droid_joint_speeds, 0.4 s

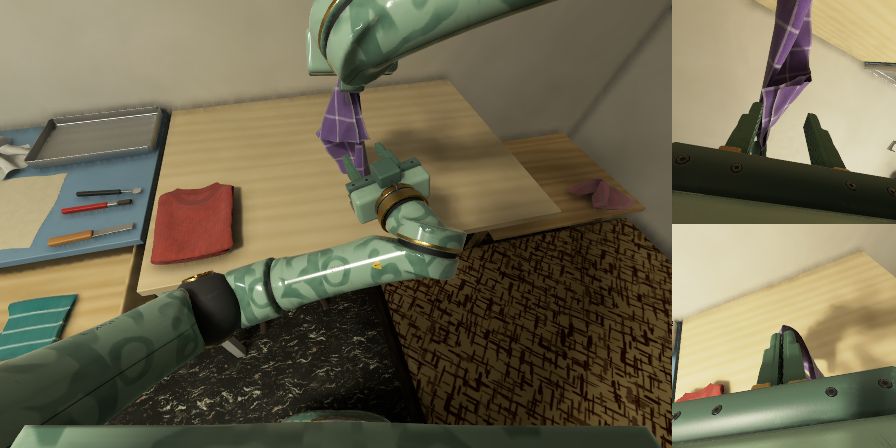R joints 129 10 -121 99 75 -73 -55, 611 -17 1145, 84 2 -54, 2 -100 0, 2. L joints 48 -9 -73 91 1 -129 130, 518 -47 1037, 94 30 -15, -32 93 -18, 48. Torso joints 340. Base. Head 0 54. Camera 139 1 1366, 59 0 -81, 0 -100 0

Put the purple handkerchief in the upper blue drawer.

[-0.01, -0.01, 0.00, -0.01, 0.00, 0.00, 0.00, 1.00, 0.06, -0.26, 0.11, -0.35, 0.07, -0.12, 0.18, 0.56, 0.001, 0.000, 0.000, 0.000, 0.00, 0.00]
